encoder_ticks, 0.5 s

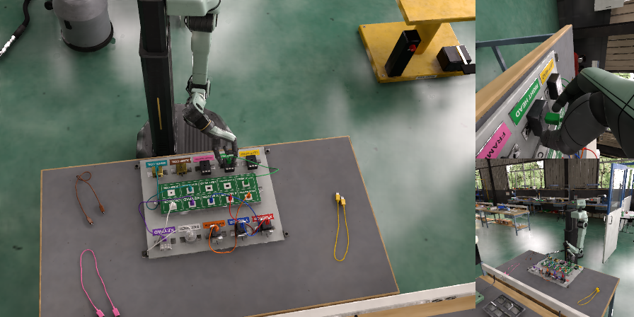R joints 96 3 129 49 -95 -100, 194 -464 854, 14 -70 -70, 98 18 1, 22, tips 20 28 149, 20 86 150, 8 52 88, -14 48 79. Torso joints 514. Base. Camera 50 -1500 2754, 9 48 -87, 100 -4 8
3141,2086,3516,2600,964,905,22,20,28,149,20,86,150,8,52,88,-14,48,79,514,0,0,2048

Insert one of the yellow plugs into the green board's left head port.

3146,2081,3550,2606,942,924,17,20,31,148,20,81,150,7,53,89,-14,48,79,514,0,0,2048
